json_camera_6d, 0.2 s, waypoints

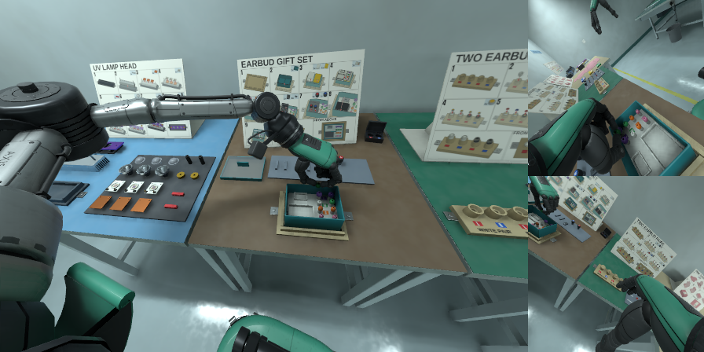R 484 134 79, 8 69 72, 15 -73 67, 96, tips 15 -12 123, 21 106 124, 4 106 125, -13 107 122, -28 104 102. L 134 24 428, 23 71 66, -91 -9 40, 1, tips 17 -34 106, 18 -57 108, 6 -44 70, -10 -41 63, -21 -40 56. Base. Camera 421, -8 -69 -72
{"right": {"position": [0.484, 0.134, 0.079], "rotation": [-0.985, -0.059, 0.162, 0.153, -0.726, 0.671], "gripper": 0.096, "thumb": [0.015, -0.012, 0.123], "index": [0.021, 0.106, 0.124], "middle": [0.004, 0.106, 0.125], "ring": [-0.013, 0.107, 0.122], "little": [-0.028, 0.104, 0.102]}, "left": {"position": [0.134, 0.024, 0.428], "rotation": [-0.346, 0.696, -0.629, -0.910, -0.086, 0.405], "gripper": 0.001, "thumb": [0.017, -0.034, 0.106], "index": [0.018, -0.057, 0.108], "middle": [0.006, -0.044, 0.070], "ring": [-0.010, -0.041, 0.063], "little": [-0.021, -0.040, 0.056]}, "base": [0.000, 0.000, 0.000]}

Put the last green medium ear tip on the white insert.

{"right": {"position": [0.483, 0.134, 0.079], "rotation": [-0.985, -0.059, 0.162, 0.154, -0.726, 0.671], "gripper": 0.096, "thumb": [0.015, -0.012, 0.123], "index": [0.021, 0.106, 0.124], "middle": [0.004, 0.106, 0.125], "ring": [-0.013, 0.107, 0.122], "little": [-0.028, 0.104, 0.102]}, "left": {"position": [0.141, 0.036, 0.426], "rotation": [-0.441, 0.676, -0.591, -0.866, -0.147, 0.479], "gripper": 0.000, "thumb": [0.018, -0.036, 0.106], "index": [0.019, -0.055, 0.107], "middle": [0.006, -0.044, 0.071], "ring": [-0.010, -0.041, 0.062], "little": [-0.021, -0.040, 0.057]}, "base": [0.000, 0.000, 0.000]}
